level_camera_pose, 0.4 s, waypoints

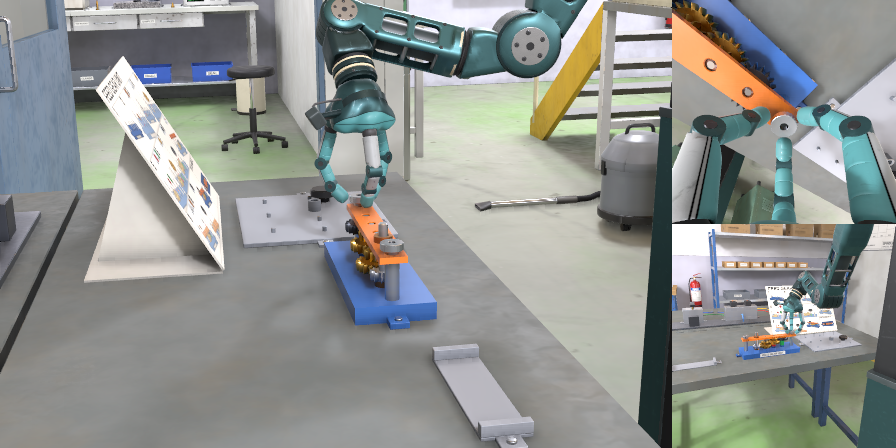R 26 329 1294, 0 100 0, -33 0 94, 33, tips 0 -25 153, 21 12 152, -21 12 152. Camera 429, -1 28 96, 100 2 0
R507582574500600500467500594033t500500500i500500500m500500500

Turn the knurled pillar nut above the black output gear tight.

R507582574500600500470500595024t500506500i496498500m504498500
